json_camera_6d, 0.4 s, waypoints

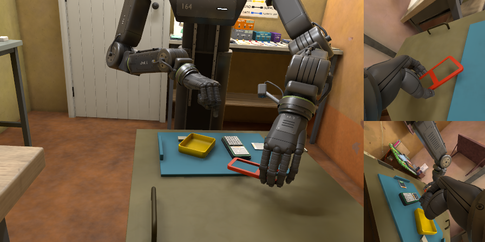R 83 -20 736, 20 98 -8, 65 -19 -73, 0, tips 18 37 68, 15 40 105, 5 36 63, -9 34 56, -19 33 50. L 166 100 544, -6 92 39, 51 -30 80, 40, tips 10 -9 105, 17 -60 105, 3 -61 105, -11 -59 102, -23 -56 92. Base. Camera 331, 6 -92 -38
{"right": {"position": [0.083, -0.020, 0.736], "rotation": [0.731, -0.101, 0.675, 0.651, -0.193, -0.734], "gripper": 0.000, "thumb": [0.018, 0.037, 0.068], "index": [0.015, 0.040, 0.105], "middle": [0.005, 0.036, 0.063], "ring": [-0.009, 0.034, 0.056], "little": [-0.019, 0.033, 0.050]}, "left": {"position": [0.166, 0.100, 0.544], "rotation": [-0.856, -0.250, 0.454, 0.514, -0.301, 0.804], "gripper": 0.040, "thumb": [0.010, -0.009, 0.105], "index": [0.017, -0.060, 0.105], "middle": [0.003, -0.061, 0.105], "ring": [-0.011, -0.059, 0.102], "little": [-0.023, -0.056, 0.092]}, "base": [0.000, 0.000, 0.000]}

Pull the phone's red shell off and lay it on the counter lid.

{"right": {"position": [0.083, -0.019, 0.737], "rotation": [0.731, -0.101, 0.675, 0.651, -0.193, -0.734], "gripper": 0.000, "thumb": [0.018, 0.037, 0.068], "index": [0.015, 0.039, 0.104], "middle": [0.005, 0.036, 0.063], "ring": [-0.009, 0.034, 0.056], "little": [-0.019, 0.033, 0.050]}, "left": {"position": [0.169, 0.135, 0.537], "rotation": [-0.913, -0.206, 0.352, 0.403, -0.324, 0.856], "gripper": 0.025, "thumb": [0.012, -0.038, 0.099], "index": [0.017, -0.045, 0.101], "middle": [0.004, -0.051, 0.102], "ring": [-0.010, -0.056, 0.101], "little": [-0.023, -0.056, 0.091]}, "base": [0.000, 0.000, 0.000]}
